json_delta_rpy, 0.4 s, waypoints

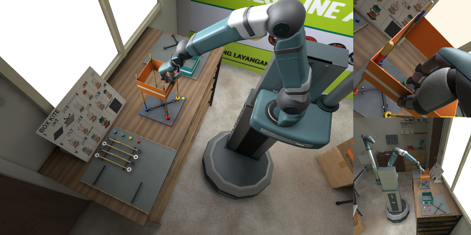R 69 -524 270, 2 16 -99, -3 -99 -16, 0, tips 15 30 125, 20 40 112, 5 42 110. Base. Camera 630 -219 1076, -43 -21 -88, -39 92 -3

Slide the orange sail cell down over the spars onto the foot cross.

{"arm": {"position": {"x": -0.8, "y": 0.4, "z": -66.3}, "rotation": {"roll": -0.3, "pitch": -0.3, "yaw": 0.0}, "thumb": {"thumb_x": 0.3, "thumb_y": 16.5, "thumb_z": -2.8}, "index": {"index_x": 0.0, "index_y": -5.3, "index_z": -1.7}, "middle": {"middle_x": -0.6, "middle_y": -3.9, "middle_z": -1.3}}, "base": {"forward": 0.5, "left": 0.0, "turn_left": 0.0}}
